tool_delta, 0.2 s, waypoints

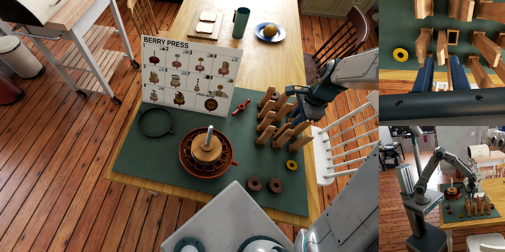R 387 577 351, -1 100 1, 8 -1 100, 23. Base. Head 52 61. Camera 763, 0 87 49, 100 0 0

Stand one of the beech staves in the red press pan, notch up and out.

R498497512501501499500 B500500500
